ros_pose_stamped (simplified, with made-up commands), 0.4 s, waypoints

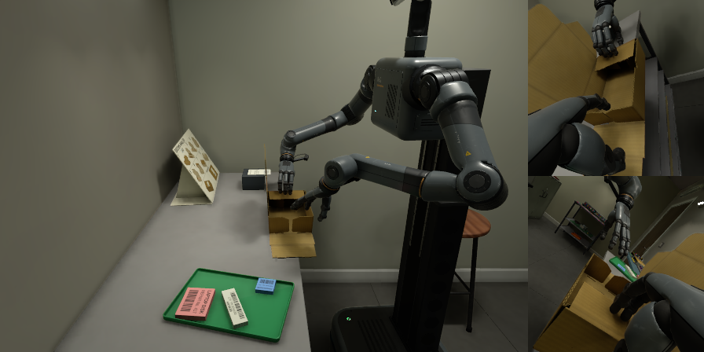R 429 -206 897, 8 33 -94, 17 92 34, 52, tips 17 12 124, 27 81 125, 6 82 124, -16 81 121. L 364 127 934, -3 8 -100, -52 85 8, 77, tips 19 -48 120, 32 -129 109, 6 -153 101, -22 -144 97. Base. Camera 594 1113 1462, -4 -94 -35, -100 5 -2
right_pose: {position: {x: 0.4287, y: -0.2064, z: 0.8971}, orientation: {x: 0.091, y: 0.981, z: 0.171, w: 0.027}}
right_gripper: {position: 0.0524}
right_thumb: {thumb_x: 0.0169, thumb_y: 0.0123, thumb_z: 0.1237}
right_index: {index_x: 0.0266, index_y: 0.0806, index_z: 0.1248}
right_middle: {middle_x: 0.0056, middle_y: 0.0818, middle_z: 0.1244}
right_ring: {ring_x: -0.0156, ring_y: 0.0808, ring_z: 0.1208}
left_pose: {position: {x: 0.3641, y: 0.1268, z: 0.9338}, orientation: {x: 0.271, y: -0.962, z: -0.042, w: 0.002}}
left_gripper: {position: 0.0767}
left_thumb: {thumb_x: 0.0187, thumb_y: -0.0477, thumb_z: 0.1197}
left_index: {index_x: 0.0316, index_y: -0.1287, index_z: 0.1088}
left_middle: {middle_x: 0.0056, middle_y: -0.1530, middle_z: 0.1015}
left_ring: {ring_x: -0.0219, ring_y: -0.1441, ring_z: 0.0970}
base: {forward: 0.0000, left: 0.0000, turn_left: 0.000}

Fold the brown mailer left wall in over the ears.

right_pose: {position: {x: 0.4285, y: -0.2093, z: 0.8849}, orientation: {x: 0.096, y: 0.983, z: 0.155, w: 0.020}}
right_gripper: {position: 0.0495}
right_thumb: {thumb_x: 0.0169, thumb_y: 0.0127, thumb_z: 0.1237}
right_index: {index_x: 0.0269, index_y: 0.0800, index_z: 0.1247}
right_middle: {middle_x: 0.0056, middle_y: 0.0758, middle_z: 0.1264}
right_ring: {ring_x: -0.0152, ring_y: 0.0809, ring_z: 0.1207}
left_pose: {position: {x: 0.2924, y: 0.1813, z: 0.8937}, orientation: {x: 0.360, y: -0.933, z: -0.015, w: 0.005}}
left_gripper: {position: 0.0820}
left_thumb: {thumb_x: 0.0187, thumb_y: -0.0482, thumb_z: 0.1191}
left_index: {index_x: 0.0331, index_y: -0.1421, index_z: 0.0972}
left_middle: {middle_x: 0.0056, middle_y: -0.1531, middle_z: 0.1019}
left_ring: {ring_x: -0.0214, ring_y: -0.1443, ring_z: 0.0968}
